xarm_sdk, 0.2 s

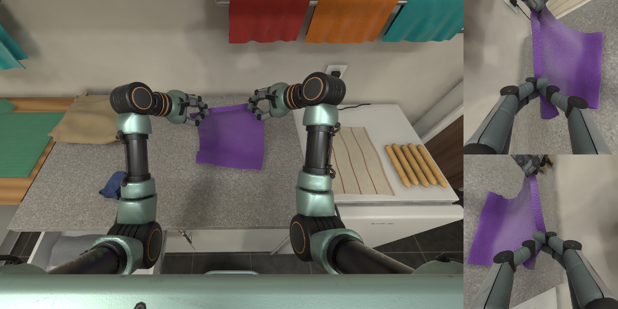R 607 -67 378, 51 55 -66, 79 0 61, 0, tips 0 -5 145, 12 -4 144, -12 7 147. L 600 90 361, 52 -55 -66, -79 0 -62, 0, tips 0 5 145, 12 5 143, -12 -8 146. Base. Head 0 56. Camera 125 0 829, 55 0 -83, 0 -100 0
right.set_servo_cartesian([607.4, -67.1, 377.5, 137.0, -25.8, 112.4])
right.set_gripper_position(0)
right.move_thumb(0.0, -4.8, 144.8)
right.move_index(11.5, -3.8, 143.5)
right.move_middle(-11.5, 6.9, 146.5)
left.set_servo_cartesian([600.0, 89.7, 361.0, -136.8, -25.7, -111.9])
left.set_gripper_position(0)
left.move_thumb(0.0, 5.1, 145.2)
left.move_index(11.5, 4.8, 143.2)
left.move_middle(-11.5, -8.1, 146.3)
base.move(0.0, 0.0, 0.0)
head.move(0.0, 56.1)

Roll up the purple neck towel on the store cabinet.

right.set_servo_cartesian([617.1, -67.3, 368.3, 137.2, -25.4, 111.9])
right.set_gripper_position(4)
right.move_thumb(0.0, 23.4, 125.7)
right.move_index(11.5, -19.4, 133.4)
right.move_middle(-11.5, -18.3, 133.3)
left.set_servo_cartesian([609.4, 89.9, 353.0, -137.0, -25.3, -111.4])
left.move_thumb(0.0, -9.4, 137.5)
left.move_index(11.5, 8.2, 141.4)
left.move_middle(-11.5, 4.6, 141.0)
